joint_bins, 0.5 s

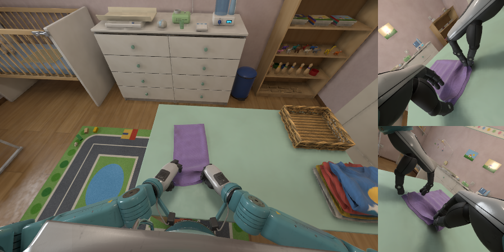R joints 12 37 -65 126 -20 -52 61, 324 -36 812, 22 26 -94, 86 40 31, 0, tips 15 41 126, 22 48 125, 5 48 126. L joints 9 37 -63 131 -21 -67 61, 315 75 811, 17 -12 -98, -94 26 -20, 48, tips 15 -15 124, 21 -78 125, 4 -79 126. Torso joints 326. Base. Camera 136 7 1374, 61 5 -79, 9 -100 0

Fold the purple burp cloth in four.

128 128 128 128 128 128 128 0 128 128 128 128 128 128 128 128 128 128 114 128 122 127 111 126 111 128 127 128 128 130 128 128 130 128 128 128 128 128
